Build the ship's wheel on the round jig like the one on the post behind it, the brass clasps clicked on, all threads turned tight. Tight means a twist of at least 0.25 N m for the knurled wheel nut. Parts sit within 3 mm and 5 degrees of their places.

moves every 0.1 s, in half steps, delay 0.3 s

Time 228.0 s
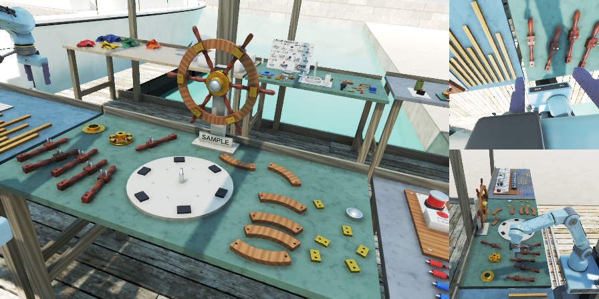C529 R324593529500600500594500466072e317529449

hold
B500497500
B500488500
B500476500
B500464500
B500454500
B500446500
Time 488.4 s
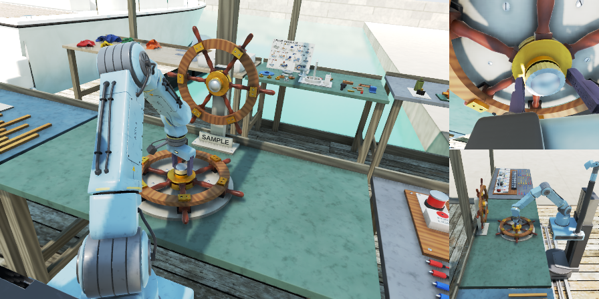C529 R466647479500600499583500445063e448545419

R507500473500390502500
R513500474500392500500
R517500476500392500500
R522500481500392502500e543494487
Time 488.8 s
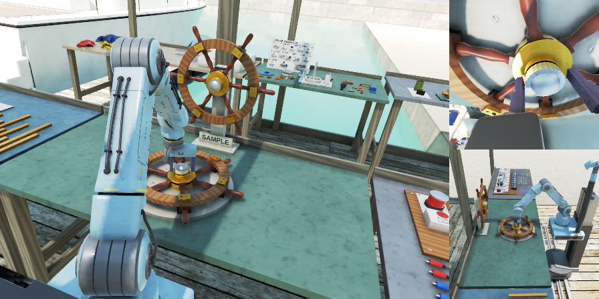C529 R465647473500600499597500524063e457540415

R525500487500394502500
R525500493500392502500
R528500498500392502500
R527500507500394502500
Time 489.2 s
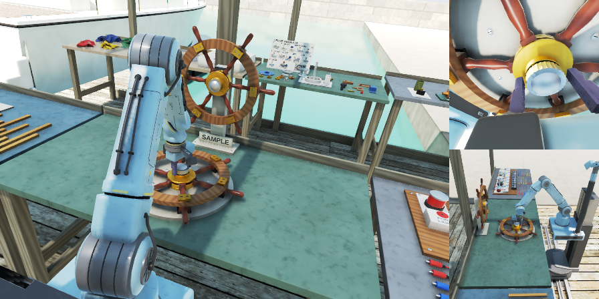C529 R468647468500600499548501587063e467538412

R522500511500400500460
R515500508500436500460
R504500503500478500460
hold
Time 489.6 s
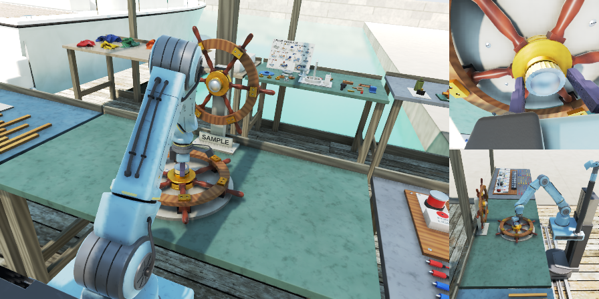C529 R474647468500600499470501595063e478539410

R500502500500500500460
R502500498500502500460
R502500498500502500490
R502500498498500500490
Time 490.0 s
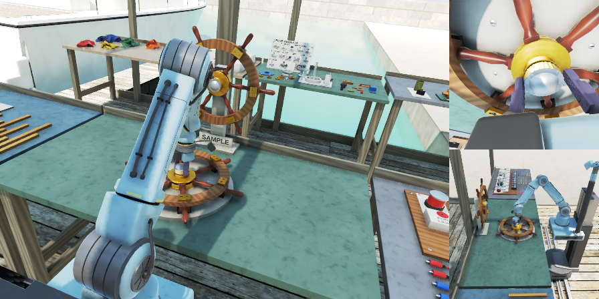C529 R476647469500600499444501583054e482540410

R500500498498508500490
R491500495500546500500
R481500492500588498500
R477500497500606498500
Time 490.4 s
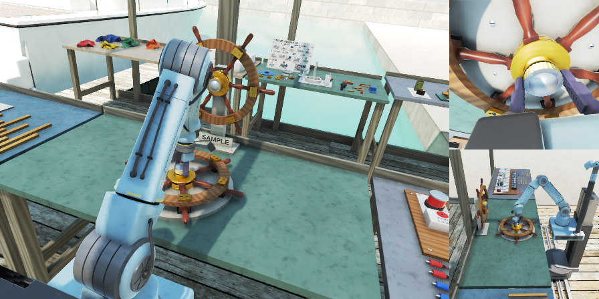C529 R476647469500600499444501583053e482540410

R476500501500610498500
R477500507500610498500
R477500511500610498500e441500512
R482500514500608498500e443504513
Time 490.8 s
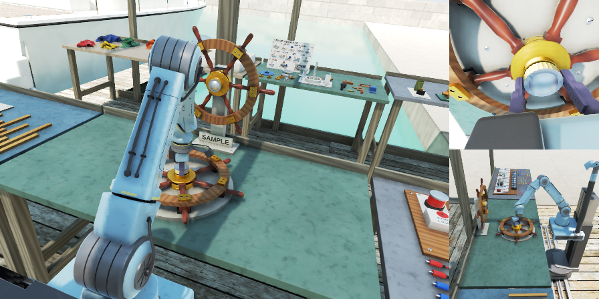C529 R472647468500600499494501600053e476539411

R484500518500610498500e447508515
R489500522500610498500e452512516
R493500523500608498500e454516518
R499500524500608498500e456518518
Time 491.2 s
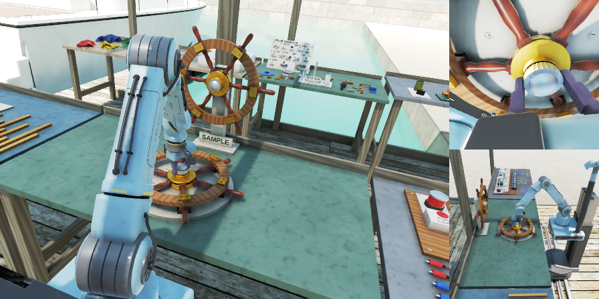C529 R467647470500600499569500572053e464538413

R503500526500610498500e456520520
R509500525500610498500
R513500523500606498500
R517500520500606498500
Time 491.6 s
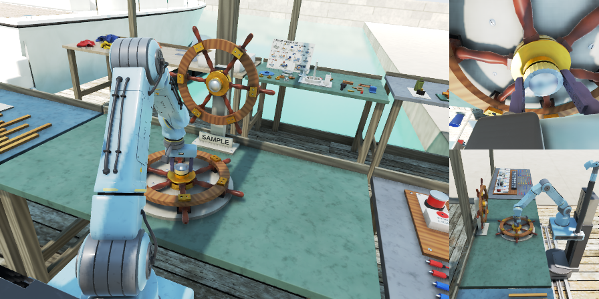C529 R465647475500600499600500498053e454541416

R520500516498608498500
R524500511498606498500
R525500507498608498500
R527500503498610498500
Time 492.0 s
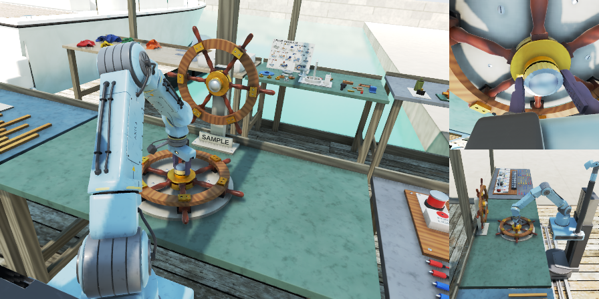C529 R468647480499600500566500425053e446546420

R526500497498606498500e462528515
R523500493498608498500
R523498489498608498500
R518498486498610498500
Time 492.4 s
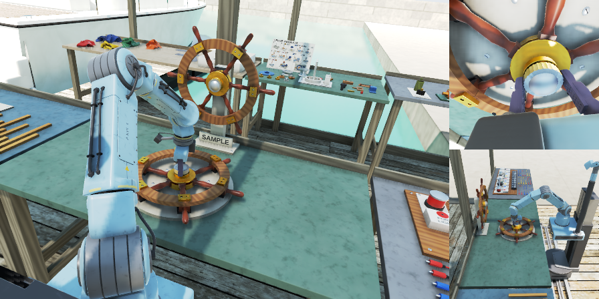C529 R473648481499600500490500401053e440551423

R516498482498612498500
R509498479500608500500
R505498479500610500500
R499498478500610500500
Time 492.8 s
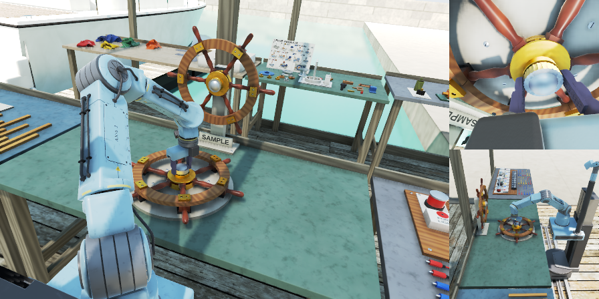C529 R477648479500600500427500431053e432556425

R495498480500604500500
R497496488502564500500
R500496498502524498500
hold
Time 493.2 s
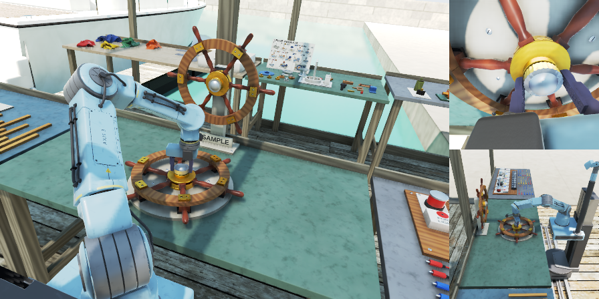C529 R478648473500600499401500517053e423563426

hold
R501496504500500500510
hold
R500498502
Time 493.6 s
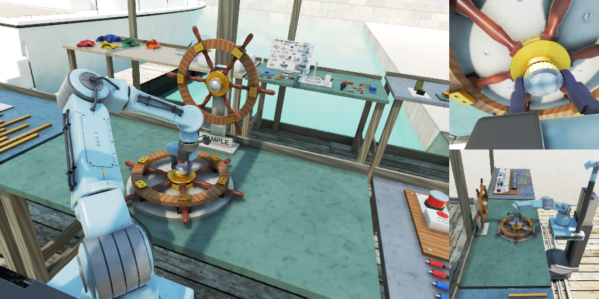C529 R478648471500600499410500544053e419565426

hold
R500502500500492500500
R505502507500454500500e516490500
R508502517500414500500
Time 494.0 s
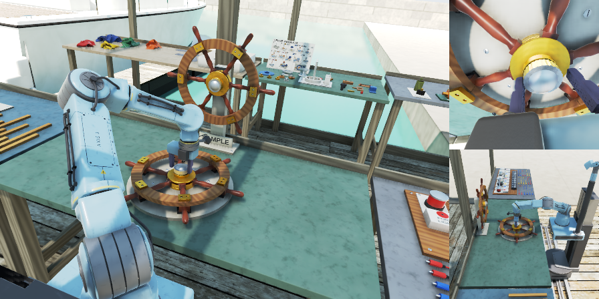C529 R478647472500600499410500544063e419565426

R507500523500396500500
R499500526500390500500
R491500525498392500500
R487500524498392500500
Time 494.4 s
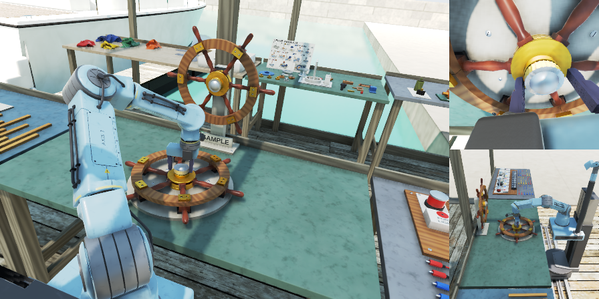C529 R479648474500600499400500502063e423563426

R482500520500392500500
R478500517500394502500
R473500511500392502500
R473500507500392500500
